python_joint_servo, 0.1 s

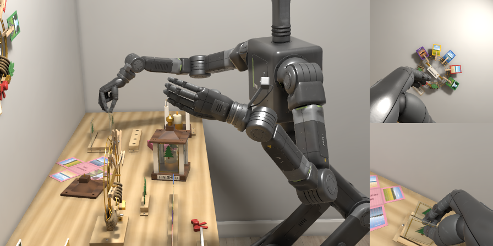R joints 57 58 -45 84 64 -59 34, 597 -379 165, 9 28 -96, 98 -19 4, 0, tips 14 39 124, 24 51 126, 6 53 125, -10 42 56, -22 42 51. L joints 5 31 39 125 93 -41 46, 417 352 432, 51 -84 18, -77 -54 -36, 96, tips 15 12 123, 21 -106 124, 4 -106 125, -13 -107 122, -28 -104 102. Torso joints 276. Base. Camera 665 1590 752, -18 -93 -32, -98 20 -2
right.servo_j([0.986, 1.015, -0.781, 1.465, 1.123, -1.022, 0.595])
right.gripper.move(0.000)
right.move_thumb(0.014, 0.039, 0.124)
right.move_index(0.024, 0.051, 0.126)
right.move_middle(0.006, 0.053, 0.125)
right.move_ring(-0.010, 0.042, 0.056)
right.move_little(-0.022, 0.042, 0.051)
left.servo_j([0.082, 0.545, 0.684, 2.186, 1.622, -0.713, 0.795])
left.gripper.move(0.096)
left.move_thumb(0.015, 0.012, 0.123)
left.move_index(0.021, -0.106, 0.124)
left.move_middle(0.004, -0.106, 0.125)
left.move_ring(-0.013, -0.107, 0.122)
left.move_little(-0.028, -0.104, 0.102)
torso.move(0.276)
base.move(0.000, 0.000, 0.000)

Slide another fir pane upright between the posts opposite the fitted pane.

right.servo_j([0.996, 1.102, -0.744, 1.576, 1.167, -1.089, 0.634])
right.move_thumb(0.017, 0.056, 0.117)
right.move_index(0.021, 0.041, 0.122)
right.move_middle(0.005, 0.046, 0.122)
right.move_ring(-0.010, 0.043, 0.055)
right.move_little(-0.021, 0.041, 0.051)
left.servo_j([0.082, 0.546, 0.685, 2.187, 1.622, -0.713, 0.795])
